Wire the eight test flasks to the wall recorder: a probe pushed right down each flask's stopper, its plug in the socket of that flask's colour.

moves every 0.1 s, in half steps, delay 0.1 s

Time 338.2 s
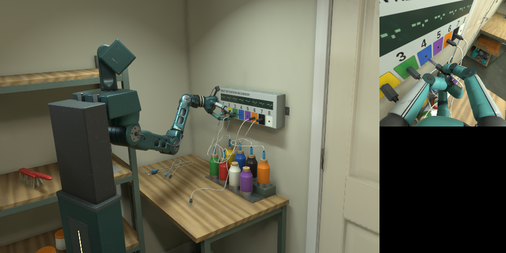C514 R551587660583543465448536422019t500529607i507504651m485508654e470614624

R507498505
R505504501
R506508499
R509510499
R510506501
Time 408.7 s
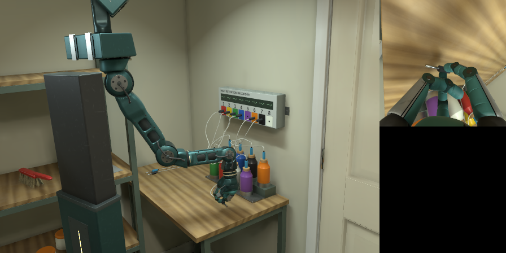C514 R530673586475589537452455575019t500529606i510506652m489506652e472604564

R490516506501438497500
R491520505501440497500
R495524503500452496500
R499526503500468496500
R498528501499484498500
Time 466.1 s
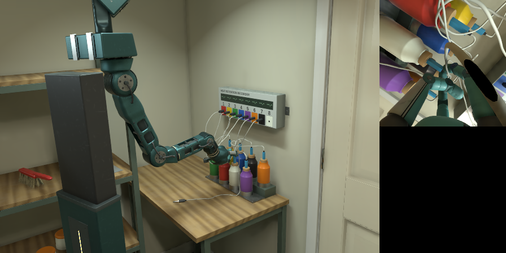C514 R552639643571529564522404519015t500529606i508505651m492505651e459608573

Ri493496495m508496495
Ri511506499m489506499
hold
Ri511506498m489506498
Ri508504501m493504501
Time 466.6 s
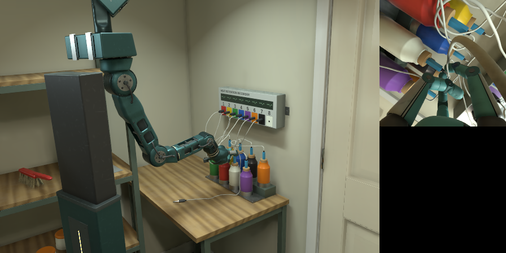C514 R551638643571528564521404519027t500529606i515509650m484509650e459608573

Ri502501502m498501502
Ri499499503m501499503
Rt500500499
Ri498499501
Rt500500501
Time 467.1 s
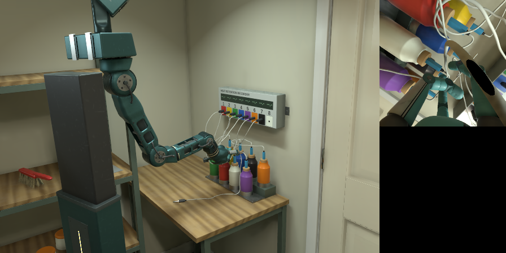C514 R551638643571528564521404519030t500529605i518511652m483510652e459608573

hold
hold
R487494489
R471488473
R455482457
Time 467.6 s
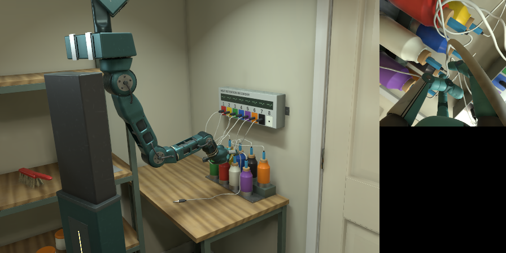C514 R549637640571529564521404519030t500529607i518510652m483510652e456609571

R441476446
R432472438
R426472432500502500500
R420484437499508505500
R417502448495514515500
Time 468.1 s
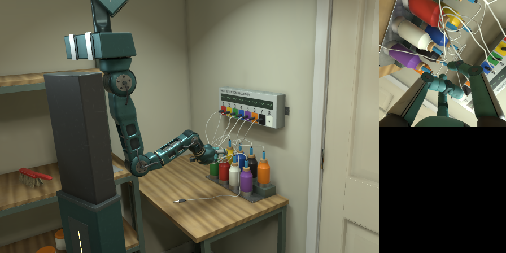C514 R530631624572530562524405519030t500529607i518510652m483510652e438613559

R415528464491518524500
R414550475489522529500
R417564483488522532500
R421568487486520531500
R422572489483518531500
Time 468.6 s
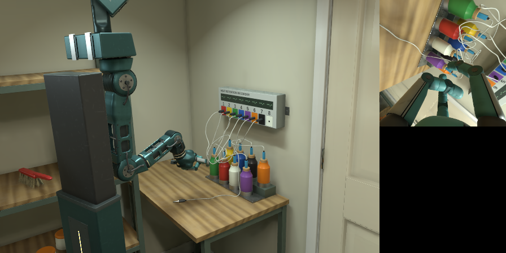C514 R507644617571554544551416521030t500529607i518510652m483510652e428613551

R423574491483518531500
R426576492483518531500
R430576494482520529500
R442570496483520523500
R457562497485518518500
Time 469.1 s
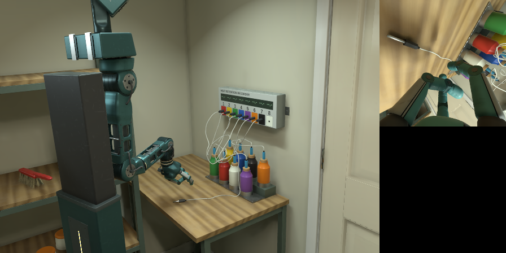C514 R488665614561576522573436521030t500529607i518510652m483510652e429613551

R476550498491512512500
R490538499495504507500
R499520498
hold
R500500500
